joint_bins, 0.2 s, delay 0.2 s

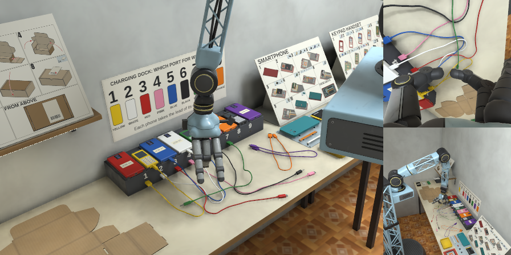R joints 22 62 16 113 -47 10 -102, 614 -47 117, 3 12 -99, -70 71 7, 12, tips 0 -19 158, 30 125 157, 0 16 160, -30 124 158. Torso joints 792. Base. Camera 17 808 822, 52 -71 -48, -83 -55 -8

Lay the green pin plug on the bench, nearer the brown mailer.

117 133 126 125 125 127 129 21 128 128 128 128 128 128 128 128 128 128 128 128 128 128 128 128
